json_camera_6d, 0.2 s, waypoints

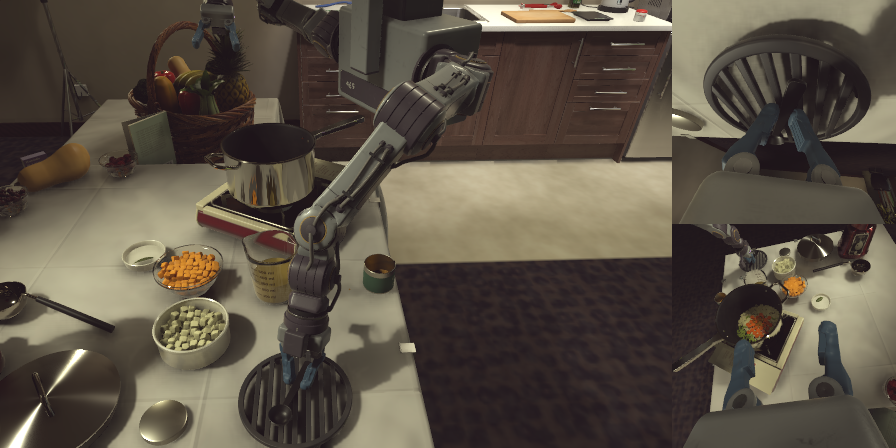R -269 -406 1065, 3 94 -33, -99 -2 -14, 72. L -60 245 757, -14 96 26, 94 21 -28, 12. Base. Camera 669, 1 -82 -57
{"right": {"position": [-0.269, -0.406, 1.065], "rotation": [0.138, -0.329, -0.934, -0.990, -0.017, -0.141], "gripper": 0.072}, "left": {"position": [-0.060, 0.245, 0.757], "rotation": [0.325, -0.200, 0.924, 0.936, 0.209, -0.283], "gripper": 0.012}, "base": [0.000, 0.000, 0.000]}

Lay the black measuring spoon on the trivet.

{"right": {"position": [-0.269, -0.406, 1.065], "rotation": [0.138, -0.329, -0.934, -0.990, -0.017, -0.141], "gripper": 0.072}, "left": {"position": [-0.060, 0.245, 0.757], "rotation": [0.325, -0.202, 0.924, 0.936, 0.209, -0.284], "gripper": 0.026}, "base": [0.000, 0.000, 0.000]}
